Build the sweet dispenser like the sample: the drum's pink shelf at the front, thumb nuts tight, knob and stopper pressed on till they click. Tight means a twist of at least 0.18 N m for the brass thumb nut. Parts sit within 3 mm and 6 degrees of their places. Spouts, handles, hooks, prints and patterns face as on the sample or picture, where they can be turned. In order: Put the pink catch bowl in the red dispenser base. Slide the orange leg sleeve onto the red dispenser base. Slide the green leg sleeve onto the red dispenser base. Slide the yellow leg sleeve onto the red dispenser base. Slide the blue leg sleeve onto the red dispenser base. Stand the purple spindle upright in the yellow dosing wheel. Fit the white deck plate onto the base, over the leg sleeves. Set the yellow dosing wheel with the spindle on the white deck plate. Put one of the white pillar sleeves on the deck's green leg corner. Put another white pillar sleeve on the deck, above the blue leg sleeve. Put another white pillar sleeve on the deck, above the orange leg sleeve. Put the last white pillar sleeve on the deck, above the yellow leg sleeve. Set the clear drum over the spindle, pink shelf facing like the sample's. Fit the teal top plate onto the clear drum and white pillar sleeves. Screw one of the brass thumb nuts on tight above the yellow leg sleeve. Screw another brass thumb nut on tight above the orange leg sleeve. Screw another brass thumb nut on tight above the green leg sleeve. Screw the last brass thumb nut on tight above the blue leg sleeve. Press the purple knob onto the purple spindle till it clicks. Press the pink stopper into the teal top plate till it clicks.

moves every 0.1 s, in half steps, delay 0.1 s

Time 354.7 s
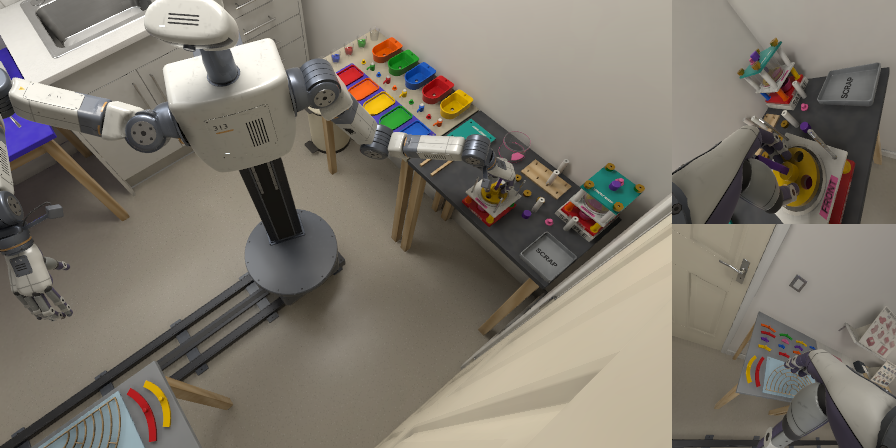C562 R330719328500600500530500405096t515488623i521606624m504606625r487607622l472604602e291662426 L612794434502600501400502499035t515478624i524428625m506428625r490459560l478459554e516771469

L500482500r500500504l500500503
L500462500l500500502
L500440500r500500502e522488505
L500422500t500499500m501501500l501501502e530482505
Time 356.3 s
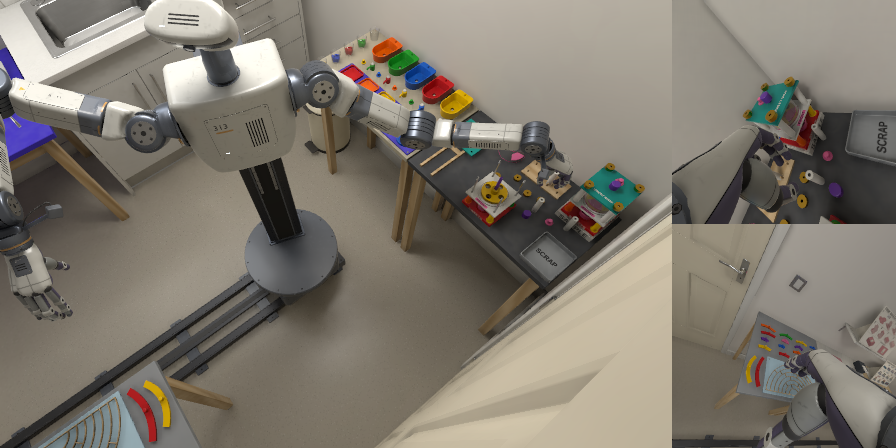C562 R330719328500600500530500405096t515488623i521606624m504606625r487607622l472604602e291662426 L650783428502600499400502507031t515476624i524430625m506430626r490460566l479461559e546744455

L500556498
L498536499
L500518500
hold
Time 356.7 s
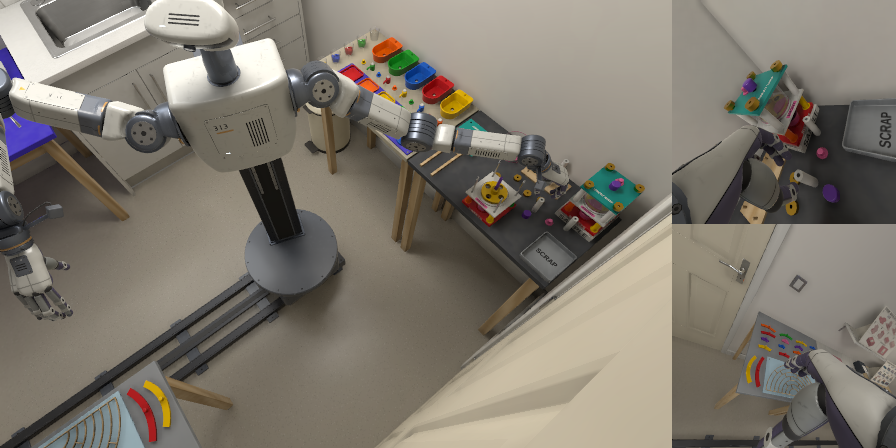C562 R330719328500600500530500405096t515488623i521606624m504606625r487607622l472604602e291662426 L650794428502600499400502508031t515476624i524430625m506430626r490460566l479461559e546745454

hold
hold
L500514498
L499528496502502500500
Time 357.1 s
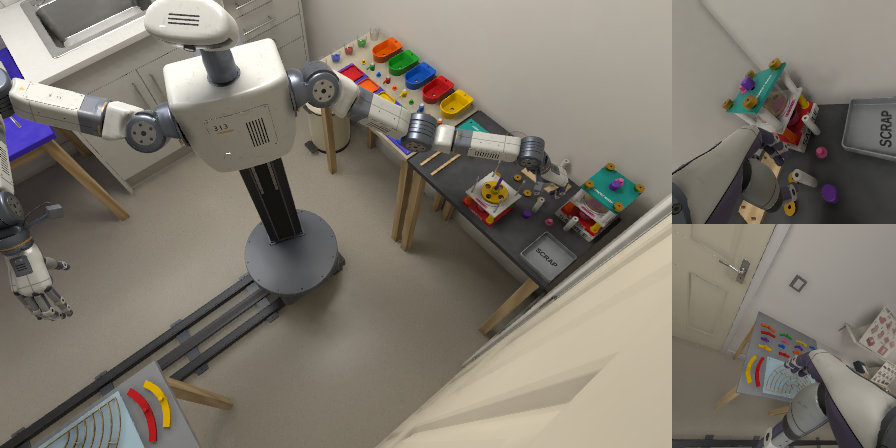C562 R330719328500600500530500405096t515488623i521606624m504606625r487607622l472604602e291662426 L650795427503600499400503508031t515476624i524430625m506430626r490460566l479461559e546745454

L500536498
L500534500t500495500i500505500m500506500
L500524500
L500514500t500495500i500505500m500506500
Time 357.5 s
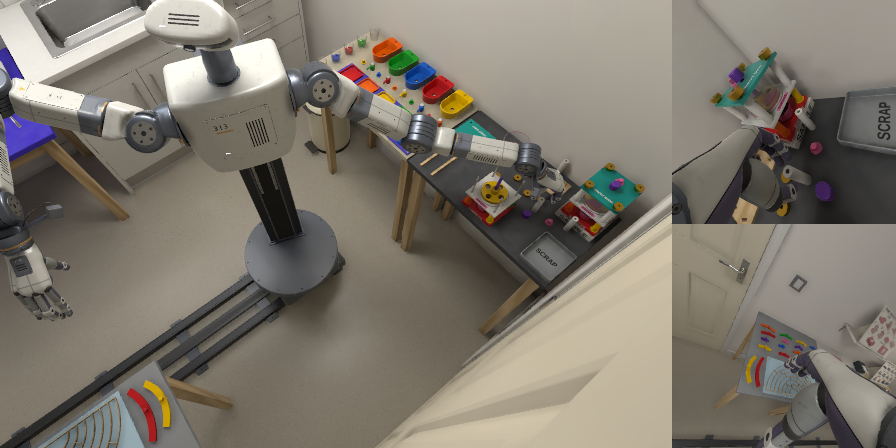C562 R330719328500600500530500405096t515488623i521606624m504606625r487607622l472604602e291662426 L650802427503600500400503509023t515473624i524433625m506435626r490460566l479461559e546745453

L500506500t500496500i500505500m500506500
L500504500t500496500i500505500m500506500
Lt500496500i500505500m500506499
Lt500496500i500505500m500506499
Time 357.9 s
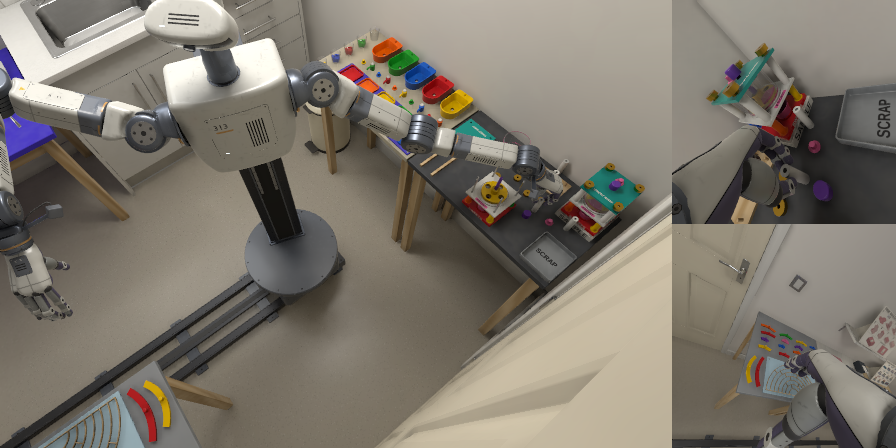C562 R330719328500600500530500405096t515488623i521606624m504606625r487607622l472604602e291662426 L650803427503600500400503509013t515468625i524439625m506441626r490460566l479461559e546745452

Lt499500500i500505500m500503500
Lt500498499i499501499m500501499
L500498500t500492498i499502499m500502499r500500499
L500484500t501485495i499504498m500505497r500500497l500500497
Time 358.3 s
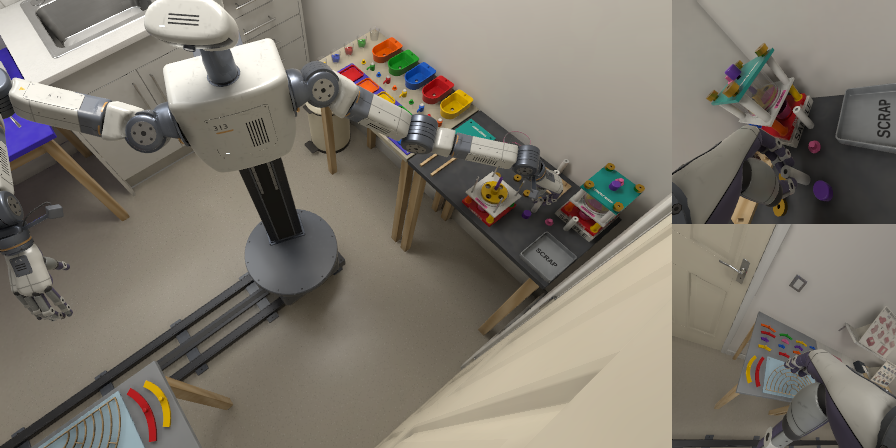C562 R330719328500600500530500405096t515488623i521606624m504606625r487607622l472604602e291662426 L650803427503600500400503509010t515467624i524441625m506443625r490460566l479461559e546745452

L500466500t501484495i499506498m500506497l501500497
L494446501500502500500i498507498m500507497r500500497
L486430503500504500500t501487496i498508498r500500497l501499498
L481418505500504500500r500500497l500500498
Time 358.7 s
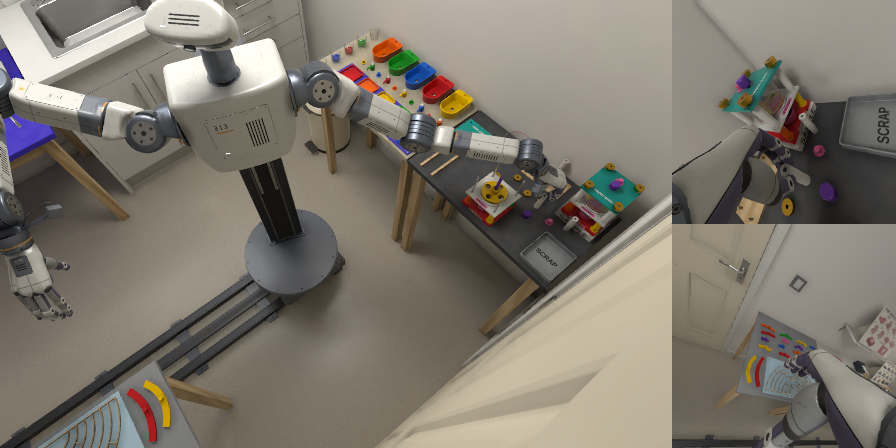C562 R330719328500600500530500405096t515488623i521606624m504606625r487607622l472604602e291662426 L648790428503600500401503510009t516466624i524441626m507443625r490460562l479460556e545747456

L479412505500504500500r500500497l500500498
L479408505500506500500r500500497l500500498
L478406503499506502500
L475408506499506502500r500499497l500499498
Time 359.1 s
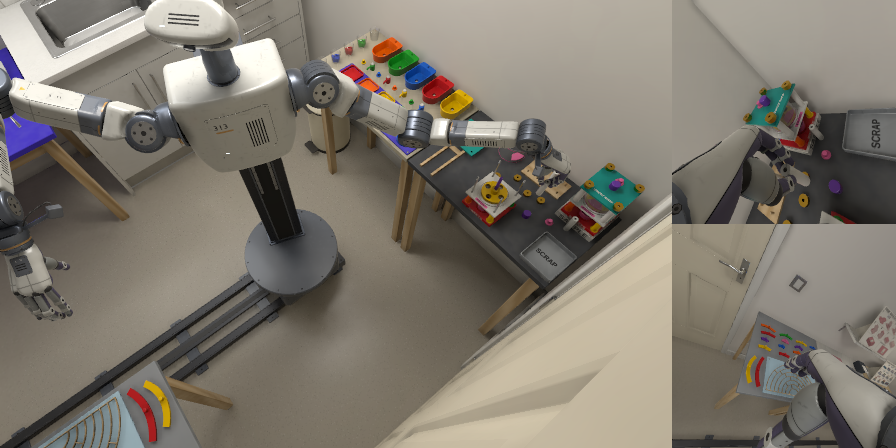C562 R330719328500600500530500405096t515488623i521606624m504606625r487607622l472604602e291662426 L644772429503600500401503513009t516466624i524441626m507443625r490460559l479460553e545747461

L468416506500506502500
L453440510500506500500
L441470513500506500500r499499499l500499499
L448496513500504502500
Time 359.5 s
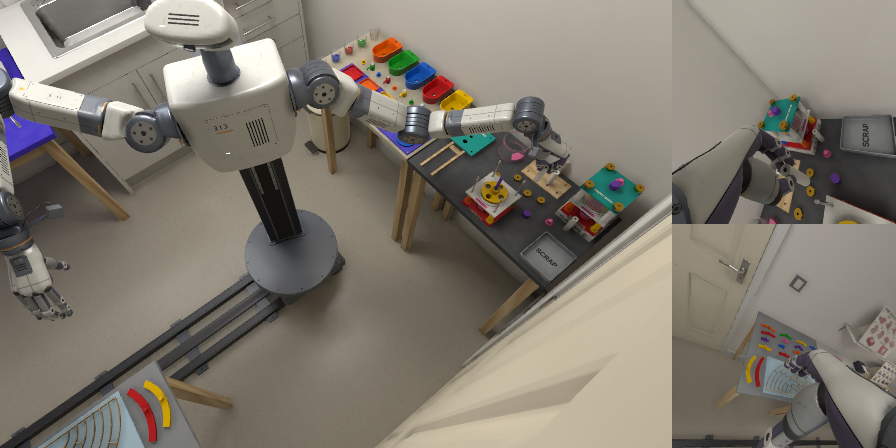C562 R330719328500600500530500405096t515488623i521606624m504606625r487607622l472604602e291662426 L634759431504600499402504518009t516466624i524441626m507443625r490459557l479459552e542750465

L465510509500502502500
L484512504t500489497i499506498m499506497r500498499
Lt500491498i499505498m499505498
hold
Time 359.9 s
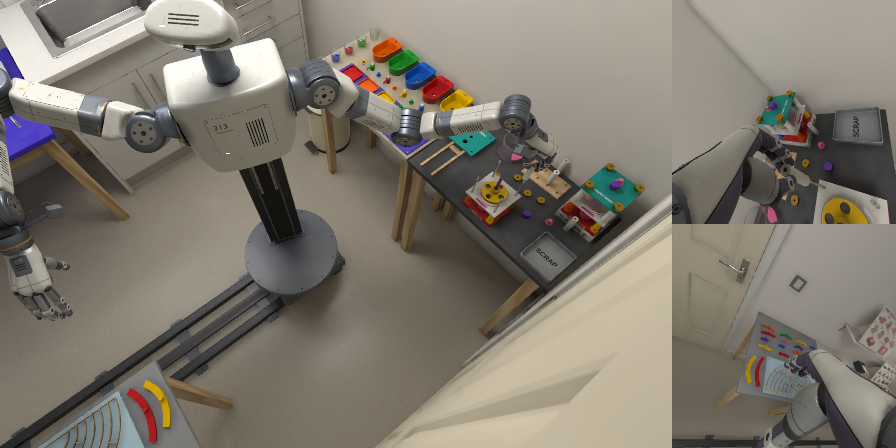C562 R330719328500600500530500405096t515488623i521606624m504606625r487607622l472604602e291662426 L630760432503600500402503519009t516466624i524441626m506443625r490457556l478459551e539753467

hold
hold
L500500500498500500500
L502504501496500499500
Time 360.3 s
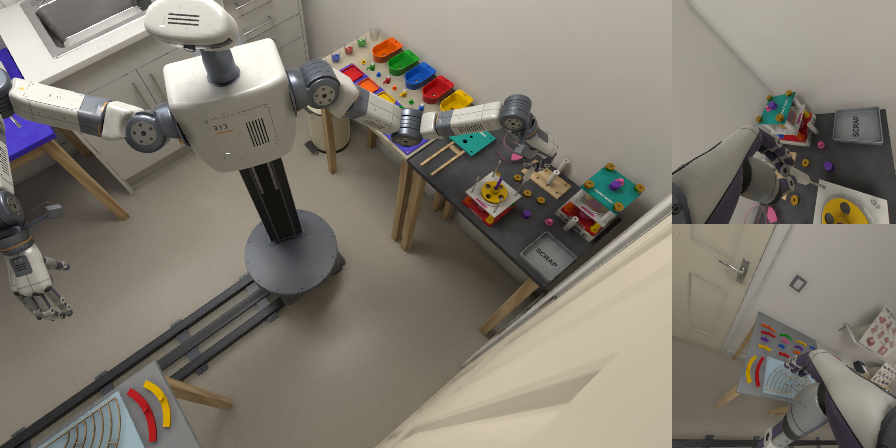C562 R330719328500600500530500405096t515488623i521606624m504606625r487607622l472604602e291662426 L630760432503600499402503519009t516467625i524441625m506444625r490457556l478459551e539753467

L502508501
L500512500
L500512500
L500512500
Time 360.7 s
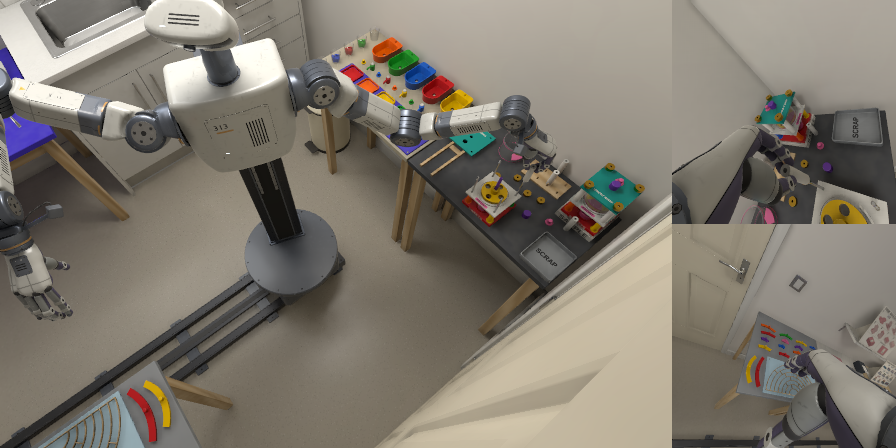C562 R330719328500600500530500405096t515488623i521606624m504606625r487607622l472604602e291662426 L630763432503600498402504519009t516467625i524441625m506444625r490457556l478459551e538754466

L500510500
L500510500
L500508500t499490497m500504498
hold
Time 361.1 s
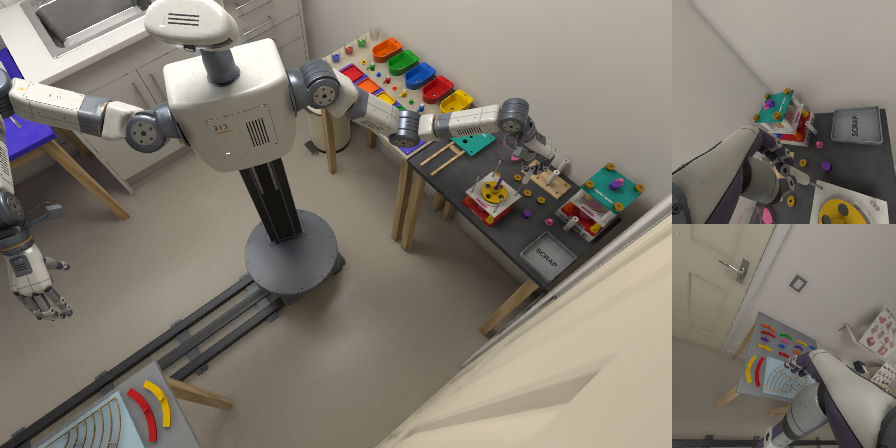C562 R330719328500600500530500405096t515488623i521606624m504606625r487607622l472604602e291662426 L630765432503600498402504519009t516467625i524441625m506444625r490457556l478459551e538755467

L500500500
hold
L500502500
L500516500
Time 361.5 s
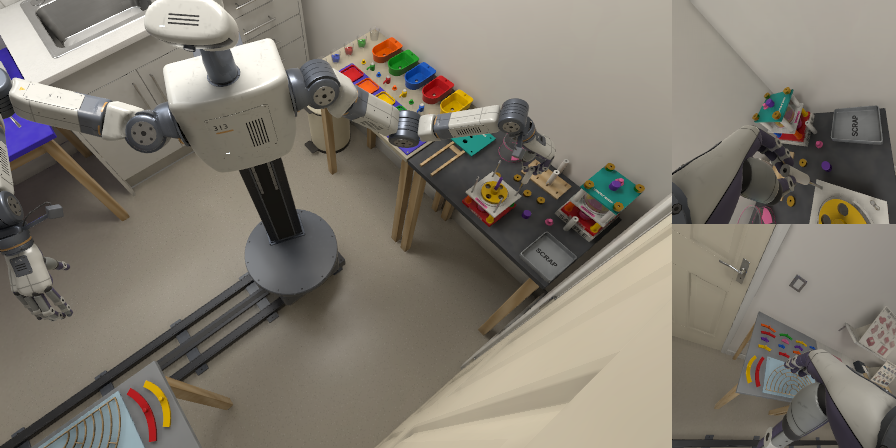C562 R330719328500600500530500405096t515488623i521606624m504606625r487607622l472604602e291662426 L630765432503600498402504519009t515466625i524441625m506443625r490457556l478459551e538755467

L500534500
L500550500
L498568500t502489496i499505498m500505498
L500574500t502488496i499506498m500506498
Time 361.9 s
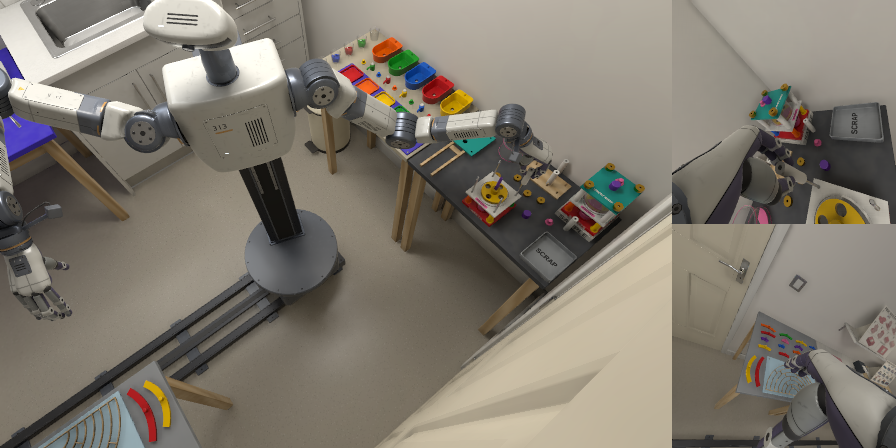C562 R329719328500600500530500405096t515488623i521606624m504606625r487607622l472604602e291662426 L630772432504600497402505519008t514466624i524441625m506443625r490457556l478459551e535758467

L500572500t503487496
L502546500t501489497
L498526500t501493498i499504499m500503499
L498512500t500497500i500501500m500501500
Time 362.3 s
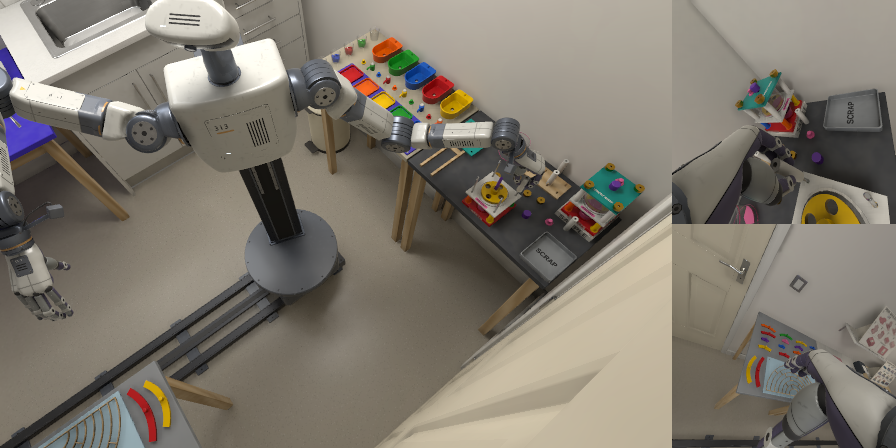C562 R330719328500600500530500405096t515488623i521606624m504606625r487607622l472604602e291662426 L630784432503600498402503519008t515466624i524441625m506444625r490457556l478459551e531761467

L500506498t500501500i500499500m500499500
Lt500503500i500497500m500496500
Lt500504499i500495499m500495499
L500500500t500509500i499491500m500488500r500502504l500500503
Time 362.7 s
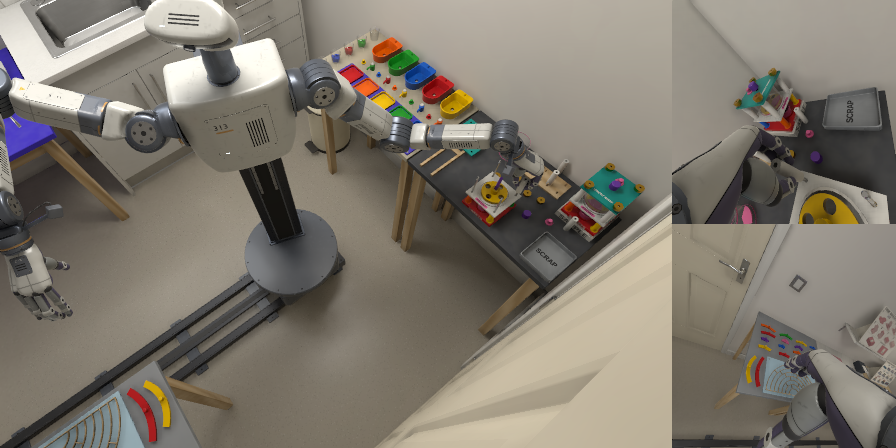C562 R330719328500600500530500405096t515488623i521606624m504606625r487607622l472604602e291662426 L630785432503600498402504519015t515469624i525438625m506440625r490457556l478459551e531761466

Lt500506500i499494500m500491500r500501503l500501503
Lr500502507l501502506
L500498500m500499500r500501504
L500484500r500500504l500500503
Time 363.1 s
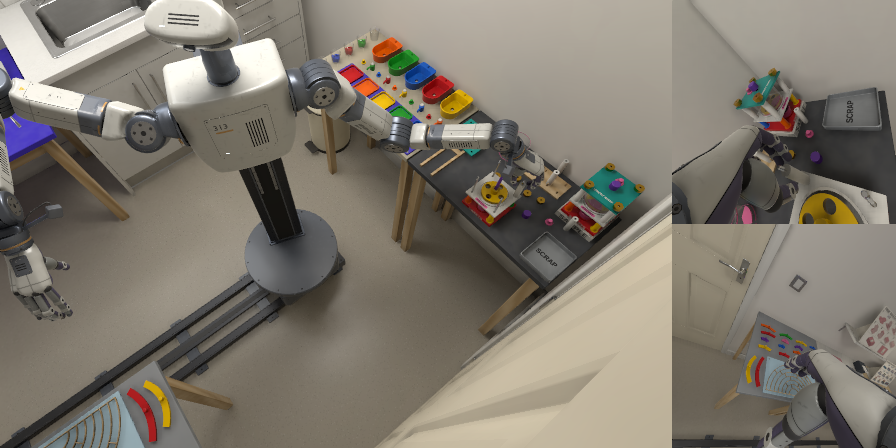C562 R330719328500600500530500405096t515488623i521606624m504606625r487607622l472604602e291662426 L630784432503600498402503519028t515475624i524432625m506431625r490459563l479461557e531761466

L500466500r500500502l500500502
L500450500r500500502
L500446500
L500454500r500500502l500500501
